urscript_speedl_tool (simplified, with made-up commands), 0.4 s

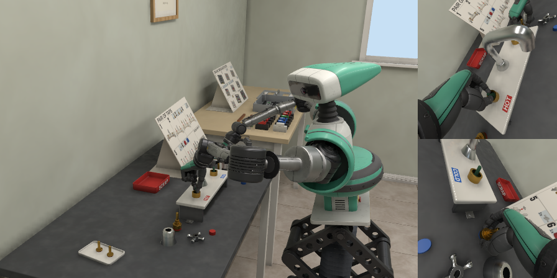R 59 791 1819, 0 100 0, -89 0 -45, 22, tips 15 28 124, 24 65 125, 6 64 125, -10 43 56, -22 42 51. L -30 706 1485, 0 100 0, 53 0 -85, 0, tips 15 -39 124, 16 -60 125, 7 -44 67, -10 -41 60, -22 -41 54. Base. Camera 812, 1 33 94, 100 -2 0

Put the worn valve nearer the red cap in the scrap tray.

right: speedl(in_tool([0.000, 0.000, 0.000, 0.00, 0.00, 0.00]), a=5)
right: rq_move(236)
right: set_thumb([0.000, 0.000, 0.000])
right: set_index([0.000, 0.000, 0.000])
right: set_middle([0.000, 0.000, 0.000])
right: set_ring([0.000, 0.000, 0.000])
right: set_little([0.000, 0.000, 0.000])
left: speedl(in_tool([0.000, 0.000, -0.017, 0.00, 0.00, 0.00]), a=5)
left: rq_move(255)
left: set_thumb([0.002, -0.004, -0.002])
left: set_index([0.000, 0.000, 0.000])
left: set_middle([0.000, 0.000, 0.000])
left: set_ring([0.000, 0.000, 0.000])
left: set_little([0.000, 0.000, 0.000])
set_base([0.000, 0.000, 0.000])
